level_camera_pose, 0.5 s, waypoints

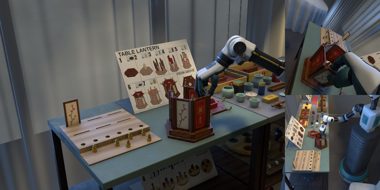R 220 467 1179, -6 100 3, -100 -6 -6, 2, tips 15 37 124, 25 55 126, 7 54 126, -10 41 60, -22 40 54. Base. Camera 611, -2 36 93, 100 5 0
R555617545494600503400494494002t500500500i500500500m500500500r500500500l500500500 B500500500

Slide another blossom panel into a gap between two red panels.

R555617545494600502400494494021t500491500i500509500m500511500r500498503l500500503
